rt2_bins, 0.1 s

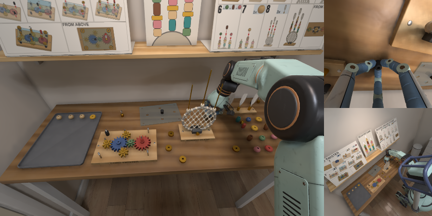R 600 -56 19, 11 17 -98, 25 95 20, 12, tips 0 -14 147, 13 7 147, -11 6 147. Base. Head -3 42. Camera 105 206 518, 74 -4 -67, -5 -100 0

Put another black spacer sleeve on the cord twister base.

0 128 128 128 128 128 128 255 128 130 127 126 127 126 130 127 127 128 128 128 128 128
